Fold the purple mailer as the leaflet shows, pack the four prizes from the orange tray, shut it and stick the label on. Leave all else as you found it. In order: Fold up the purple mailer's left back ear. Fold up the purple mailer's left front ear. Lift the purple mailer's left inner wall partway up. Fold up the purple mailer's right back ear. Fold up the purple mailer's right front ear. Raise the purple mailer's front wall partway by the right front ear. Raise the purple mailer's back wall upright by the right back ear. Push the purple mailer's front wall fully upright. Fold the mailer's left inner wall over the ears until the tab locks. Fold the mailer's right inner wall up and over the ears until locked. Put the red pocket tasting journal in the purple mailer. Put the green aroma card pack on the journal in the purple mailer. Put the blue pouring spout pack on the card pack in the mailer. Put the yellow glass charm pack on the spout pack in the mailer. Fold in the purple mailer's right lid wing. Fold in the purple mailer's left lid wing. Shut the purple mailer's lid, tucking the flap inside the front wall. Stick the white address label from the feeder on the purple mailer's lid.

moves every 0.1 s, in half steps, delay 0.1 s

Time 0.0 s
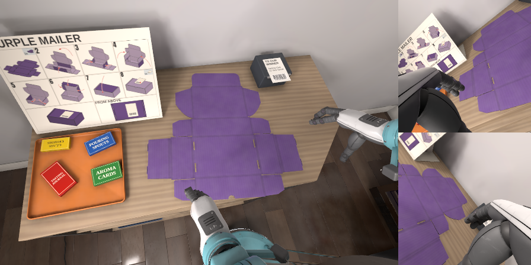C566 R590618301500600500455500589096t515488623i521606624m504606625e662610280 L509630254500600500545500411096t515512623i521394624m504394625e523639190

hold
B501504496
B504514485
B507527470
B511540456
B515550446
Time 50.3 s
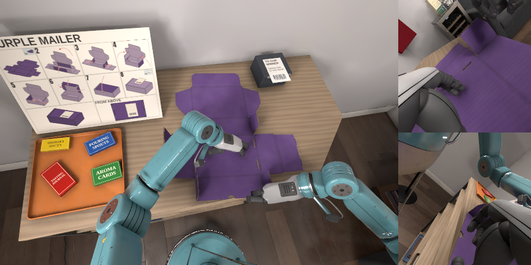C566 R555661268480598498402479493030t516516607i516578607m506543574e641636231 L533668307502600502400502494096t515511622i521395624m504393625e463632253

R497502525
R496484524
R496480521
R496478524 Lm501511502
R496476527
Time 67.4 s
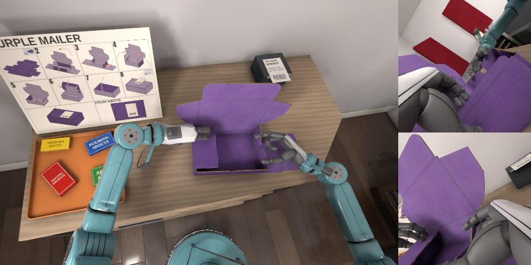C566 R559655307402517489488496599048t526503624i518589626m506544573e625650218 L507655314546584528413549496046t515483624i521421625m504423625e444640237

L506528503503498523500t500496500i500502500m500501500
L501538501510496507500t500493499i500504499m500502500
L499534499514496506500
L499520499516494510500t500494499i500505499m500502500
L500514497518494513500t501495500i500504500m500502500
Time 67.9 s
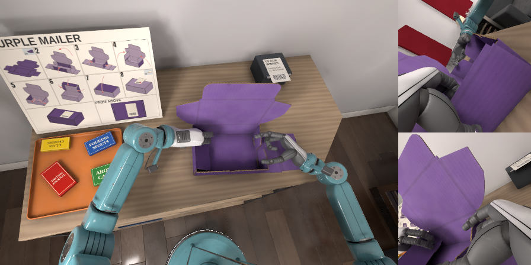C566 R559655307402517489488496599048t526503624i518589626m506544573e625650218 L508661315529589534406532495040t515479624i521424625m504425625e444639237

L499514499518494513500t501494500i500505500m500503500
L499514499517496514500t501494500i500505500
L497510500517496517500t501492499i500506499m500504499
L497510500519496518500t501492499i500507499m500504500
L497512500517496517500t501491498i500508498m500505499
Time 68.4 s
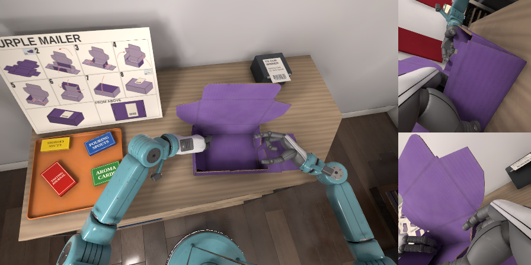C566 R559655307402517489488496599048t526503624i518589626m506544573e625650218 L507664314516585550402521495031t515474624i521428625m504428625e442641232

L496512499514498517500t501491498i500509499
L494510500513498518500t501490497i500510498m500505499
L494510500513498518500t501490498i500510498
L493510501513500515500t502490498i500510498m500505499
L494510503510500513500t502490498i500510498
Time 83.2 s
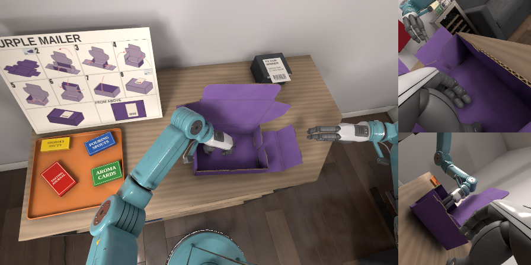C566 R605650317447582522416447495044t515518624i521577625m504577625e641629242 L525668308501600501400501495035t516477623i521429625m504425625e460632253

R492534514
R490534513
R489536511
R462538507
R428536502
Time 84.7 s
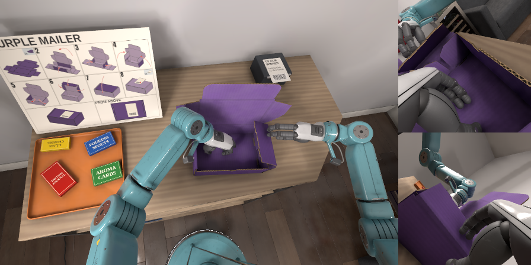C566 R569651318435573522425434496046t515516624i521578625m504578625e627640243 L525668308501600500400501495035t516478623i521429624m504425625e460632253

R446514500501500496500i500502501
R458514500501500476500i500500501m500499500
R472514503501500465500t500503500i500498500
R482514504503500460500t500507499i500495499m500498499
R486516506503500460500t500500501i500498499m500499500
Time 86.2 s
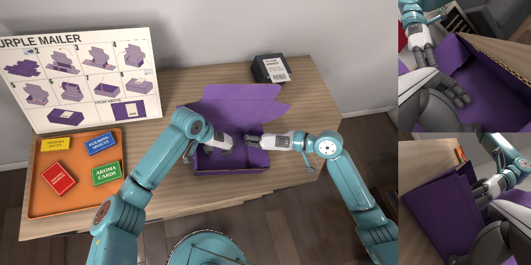C566 R558663317476587544403476494036t515523623i521575625m504574625e626641240 L525668308501600501400501495035t516477623i521429624m504425625e460632253

R504510501518504484500t501508499i500494499m500496500
R504510501518504484500t501508499i500494499m500496500
R506508500517502486500t501507498i500494499m500496499
R506508500514500486500t501507498i500492499m500496499
R507508501513500484500t500508498i500490498m500495499
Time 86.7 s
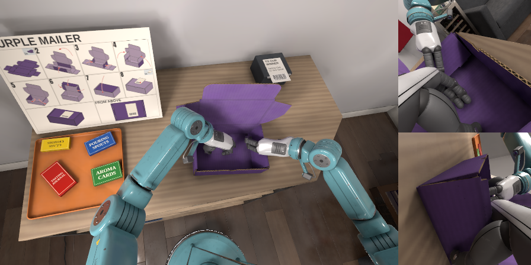C566 R560665317489580560401491494023t516531623i521571624m504569624e628642237 L525668308501600501400501495035t516477623i521429625m504425625e460632253

R506510503513502487500i500490498
R504510504511502491500t501508498i500489498m500495499
R503510506506500494500t501508498i500489498m500495499
R503508506503500497500t501510498i500489498m500495499
R503510503510500499500t501511497i499489497m500495499
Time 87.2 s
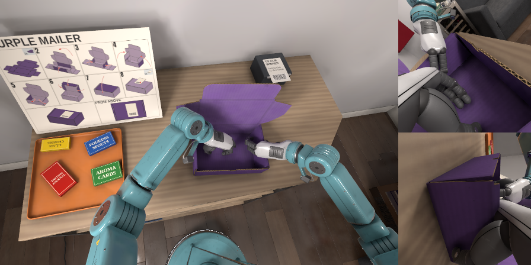C566 R560665317496575566400500494015t515535622i521565624m504565624e628643235 L525668308501600501400501495035t516477623i521428625m504425625e460632253

R503514503521500501500t501513496i499489497m500495499
R503520503530500501500t501515495i499488497m500494499
R503528500533498501500t501517494i500488497
R503534497525498500500m500496499
Rt498518493i500493498m500497499
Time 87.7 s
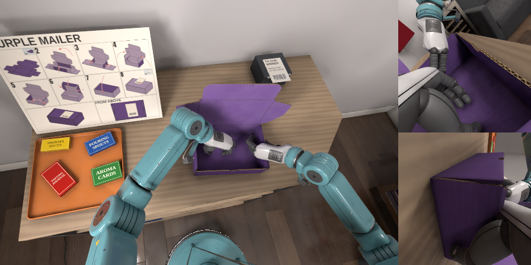C566 R560664318497564577400500497007t520535623i521556623m504558623e629645230 L525668308501600501400501495035t515477623i521428625m504425625e460632253

R501534496516492501500t498518493m500497499
R500532497514490503500t499515495
R501526499499490501500t500506498i500498499m500499500
R501518501477492500500t500499500i500501500m500501500
R501512504480492503500i500501500m500502500
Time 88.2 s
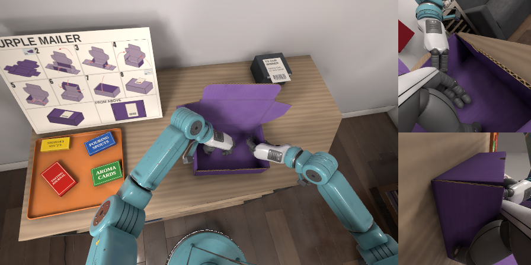C566 R561665318499569572400502497006t516536623i521556623m504557623e628645231 L525668308501600501400501495035t515477623i521428625m504425625e460632253

R501504504493494504500t503498500i500502500m500503500
R501486499493496501500t502498500i500502500m500503500
R501462493482498502500t501495500i500505500m500506500
R501438490466498500500t498488501i500515502m500513502
R501424487453498499500t497487501i500515502m500513502
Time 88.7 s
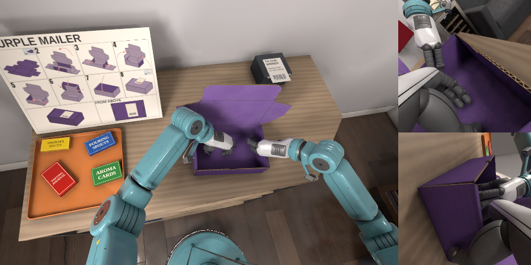C566 R561661316497580559400500495015t519532623i521561623m504562623e629642238 L525668308501600501400501495035t516477623i521429625m504425625e460632253

R504416487443500498500t497489501m500511502
R504412487441500498500e468446586
R503438491456500499500i500502500
R500474497t499498500
R501498501494500500500
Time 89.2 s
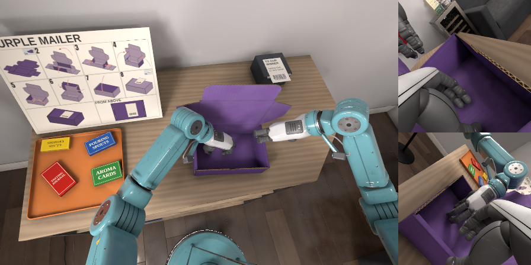C566 R562643311499598521400500495041t516519624i521575625m504575625e624630257 L525668308501600500400501495035t516477623i521429625m504425625e460632253

R500502503
hold
hold
R527490501483520506500 L494482497
R557480500465542510500 L494436497t499508502i500493501m500496501
R571474497458552514500 L497394500t500514501i500487501m500488501
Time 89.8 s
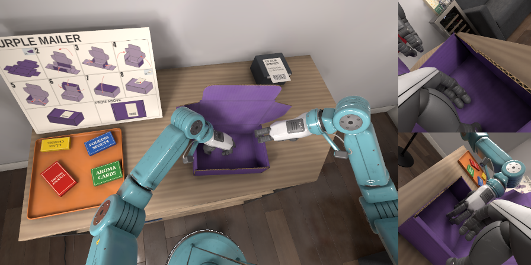C566 R564642311498599516400498500042t516518624i521575625m504575625e625629257 L524667307500600499400500495039t515479624i521426625m504425625e460631253

R572474492458552514500 L490392499t500519500i500482500m500482500
R571474494458552514500 L463416495503494500500t500517500i500484500m500483500
R572476495456552516500 L432442492504486501500i500490499
R572476495458552514500 L400470488507482501500m500496500
R566480492459546513500 L377490485510478501500
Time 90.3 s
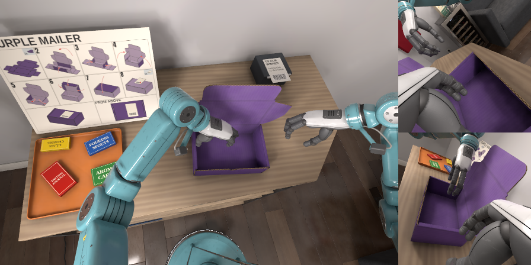C566 R582634308483597481412494548042t516518624i521575625m504575625e634627252 L517644307499600502400500490080t515501625i521406626m504406626e453625256

R541488495475530509500 L366502483510476501500
R514496500 L364504481509476503500
L365506477504476501500
L367506475499476499500
L367508473496476499500
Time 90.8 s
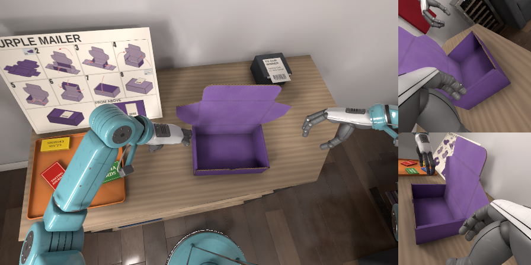C566 R591631307471590468426500567042t516518624i521575625m504575625e639626249 L482643302497599510405500469082t515502625i521405625m504405625e428627238

L368510471494476497500
L368510471494474497500
L367508470496474499500e454476427
L367508470494476500500
L368510471494476500500
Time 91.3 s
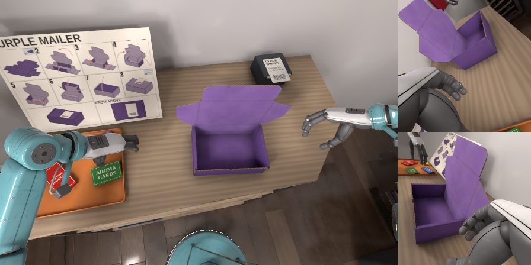C566 R591631307472591469425500567042t516518624i521575625m504575625e639626249 L447645294498600506414501448082t515502625i521405625m504405625e412621217

L367508473496474499500
L368510471496474499500
L374514471496476499500
L385522474496478499500
L424548484496484499500
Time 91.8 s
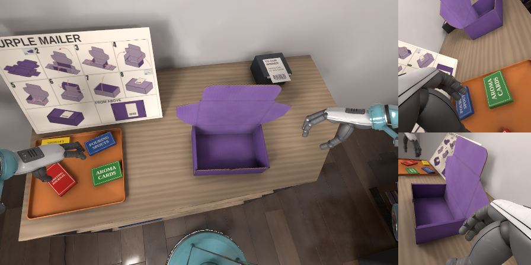C566 R591631307472591469425500567042t516518624i521575625m504575625e639626249 L412647286500600502428501430082t515502625i521405625m504405625e405614204

L466570492
L493554499
L500520500
hold
hold
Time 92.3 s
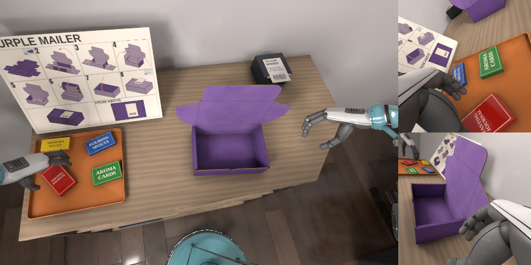C566 R591631307472591469425500567042t516518624i521575625m504575625e639626249 L402658284500600500433500426082t515502625i521405625m504405625e406617202

hold
hold
R500500497 L501500499
hold
R500500497
hold
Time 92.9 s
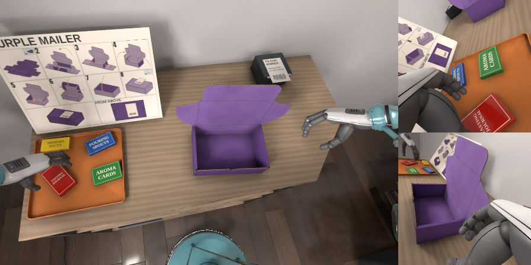C566 R591631306472591469425500567042t516518624i521575625m504575625e639626249 L402658284500600500433500426082t515502625i521405625m504405625e406617202

hold
hold
L497522500
L494542500
L497544500
L499530501t500499500i500504500m500502500
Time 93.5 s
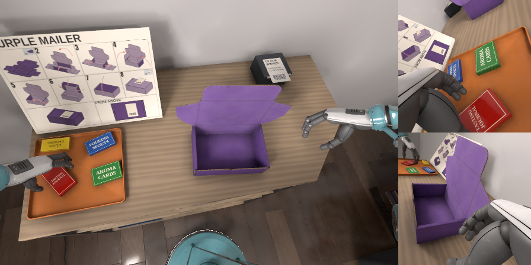C566 R591631306472591469425500567042t516518624i521575625m504575625e639626249 L402663284500600500433500426082t515502625i521405625m504405625e407618202

L500516500t500497500i500506500m500505500
Li500506500
Lt500497500i500506501m500505500
Lt500497500i500506501m500505500
Li500505500m500505500
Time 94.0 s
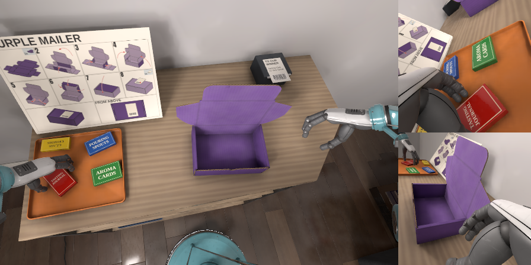C566 R591631306472591469425500567042t516518624i521575625m504575625e639626249 L402666284500600500433500426072t515499625i521412626m504410625e408620202

Lt500497500m500505500
Li500503500m500505500
Lt500498500i500505500m500505500
Lt500497500m500505500
Li500505500m500505500
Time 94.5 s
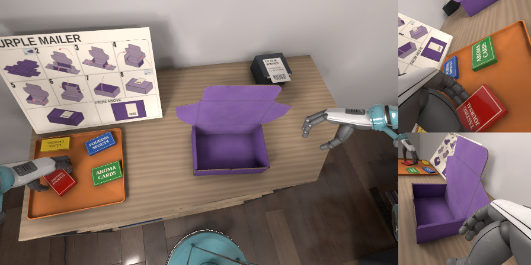C566 R591631306472591469425500567042t516518624i521575625m504575625e639626249 L402666284500600500433500426062t515495625i521419626m504418626e408620202

Lt500497500i500505500m500505500
Lt500497500i500505500m500505500
Lt500502500i500501500m500505500
Lt500499500i500502500m500501500
Lt500493500i500504499m500501499
Lt500488500i500507499m500501499
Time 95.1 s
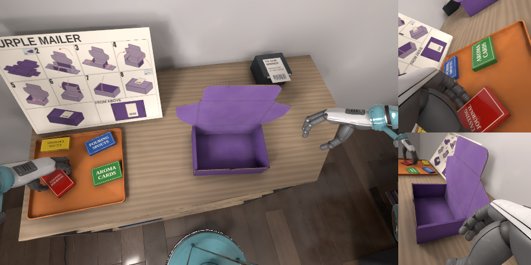C566 R591631306472591469425500567042t516518624i521575625m504575625e639626249 L402666284500600500433500426056t515495625i521424626m504424626e408620202

Lm500502499
L500494500t501489499i500507499m500504499
L500456500
L501416501
L513404504
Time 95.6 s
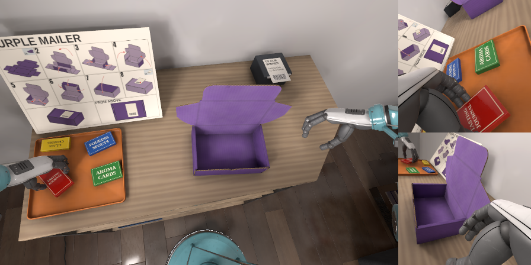C566 R591631306472591469425500567042t516518624i521575625m504575625e639626249 L402663284500600500433500426054t515493624i522424625m504423625e407619202

L533416507500502500500
L565442514500512500500
L596466522500520500500
L619482527500524500500
L629490529501526499500
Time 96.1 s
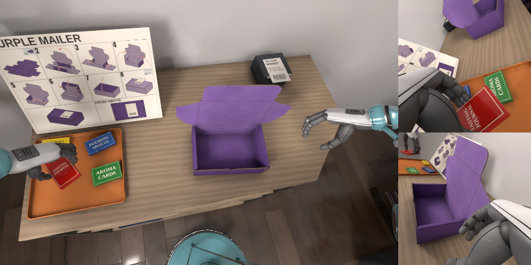C566 R591631306472591469425500567042t516518624i521575625m504575625e639626249 L417644287499600500426499432054t515493624i522424625m504424625e405613205

L633494530500526497500
L633496530499524499500
L633494530501524499500
L632494529501526499500
L632494529501526499500
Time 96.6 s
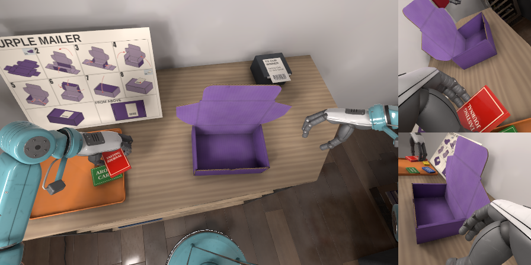C566 R591631306472591469425500567042t516518624i521575625m504575625e639626249 L453642295499600500413499451054t515493624i522424625m504424625e412620221

L633494530500524500500
L632494529500524500500
L632496526500524497500
L629498520500522497500
L626500515501520499500
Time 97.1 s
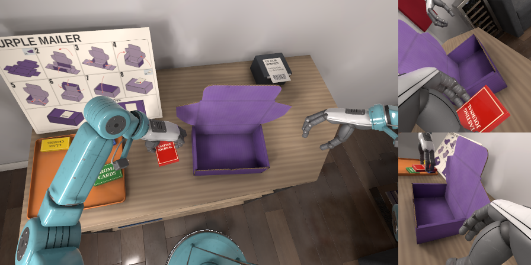C566 R591631306472591469425500567042t516518624i521575625m504575625e639626249 L488641303500600499404500472054t515493624i522424625m504424625e430624243

L625502510501518499500
L625504510500518500500
L626504512500518500500
L622506511501516499500
L599522508501514499500
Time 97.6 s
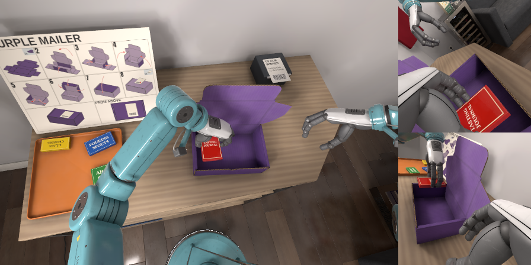C566 R591631306472591469425500567042t516518624i521575625m504575625e639626249 L517642306499600499401499487054t515493624i522424625m504424625e452623257

L569534504501510499500
L534526503
L511510500
L500502500
hold
